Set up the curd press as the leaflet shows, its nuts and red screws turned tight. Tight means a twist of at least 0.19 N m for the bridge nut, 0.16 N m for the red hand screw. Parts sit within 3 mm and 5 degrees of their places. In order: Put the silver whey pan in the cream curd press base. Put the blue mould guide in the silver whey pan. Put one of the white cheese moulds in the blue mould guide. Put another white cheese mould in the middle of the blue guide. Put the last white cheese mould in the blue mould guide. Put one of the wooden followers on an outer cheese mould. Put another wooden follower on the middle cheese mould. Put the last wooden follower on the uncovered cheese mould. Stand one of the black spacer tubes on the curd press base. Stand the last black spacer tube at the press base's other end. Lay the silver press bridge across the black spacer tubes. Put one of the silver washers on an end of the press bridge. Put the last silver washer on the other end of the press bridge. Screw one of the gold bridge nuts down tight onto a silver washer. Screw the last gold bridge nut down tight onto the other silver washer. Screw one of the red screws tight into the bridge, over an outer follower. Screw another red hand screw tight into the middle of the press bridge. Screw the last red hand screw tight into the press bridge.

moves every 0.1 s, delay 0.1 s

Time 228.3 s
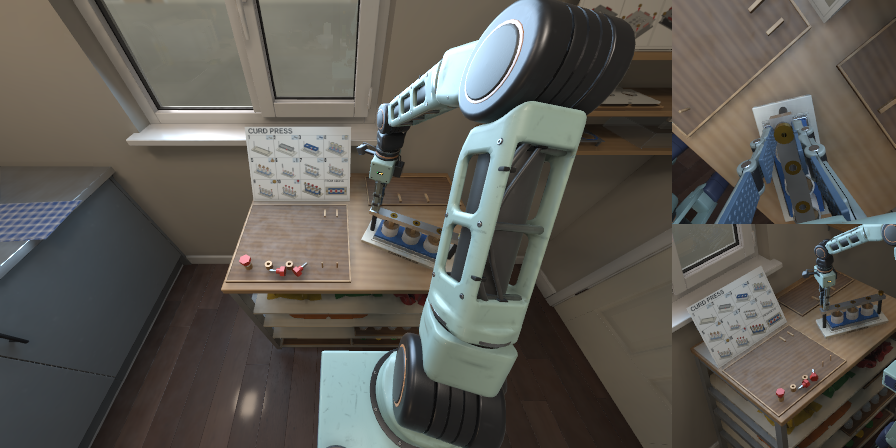C549 R534630387500600502551498586025e544517310

R500501499500555501500
R499501499500554501500
R499501499500554501500
R499501499499554500500
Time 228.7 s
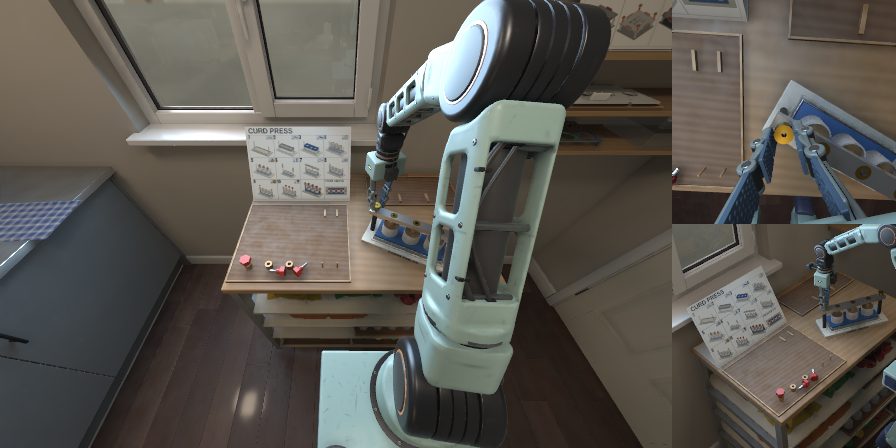C549 R534630387500600502598499521025e538516310

R499501499499554501500
R500501499500554501500
R499501499500553500500
R499501499500553500500
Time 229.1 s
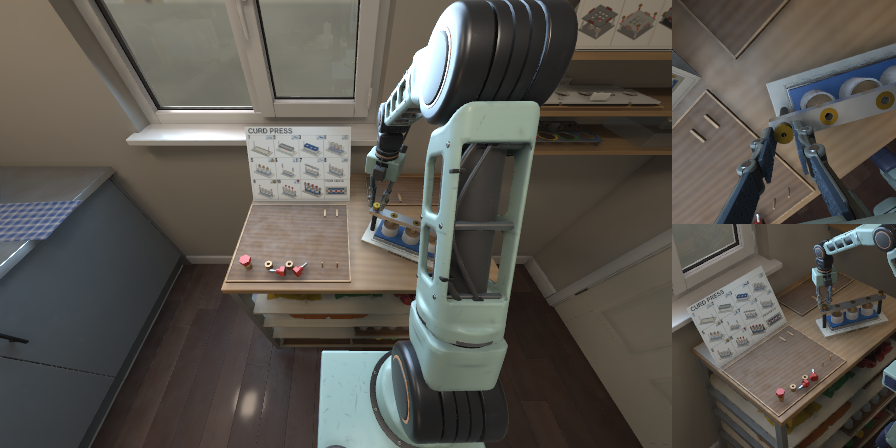C549 R534630387500600501582501443025e532516310

R500501499500554501500
R500501499500555501500
R500501500500555500500
R500501500500554500500
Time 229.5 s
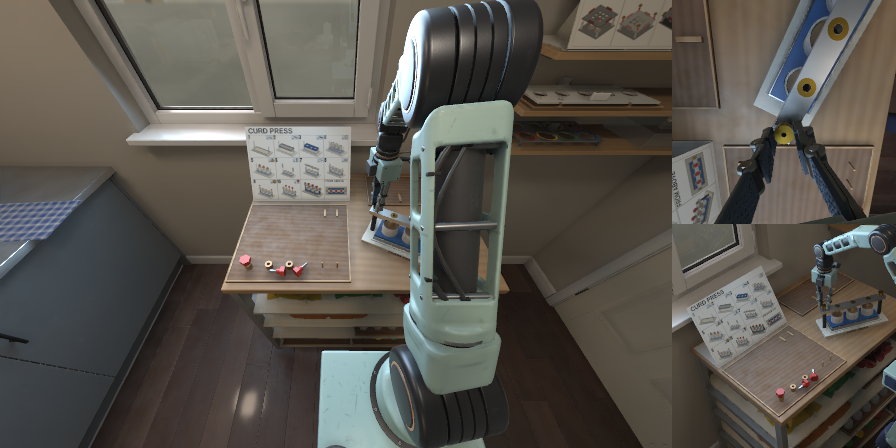C549 R534630387500600501515501401025e527517310

R500501500501555500500
R500501499501554500500
R500501500500554500500
R500501500500550500510
